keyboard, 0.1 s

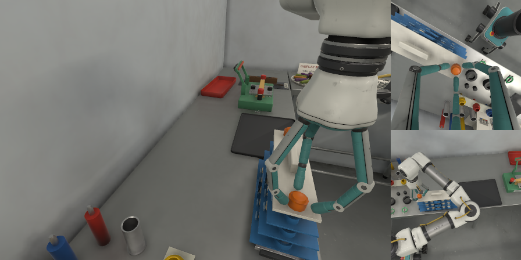R 165 261 221, 0 100 -1, -35 -1 -94, 38, tips 0 -25 199, 22 13 200, -22 13 199. Base. Camera 414, -1 52 86, 100 2 0

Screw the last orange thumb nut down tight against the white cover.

> r18 w3
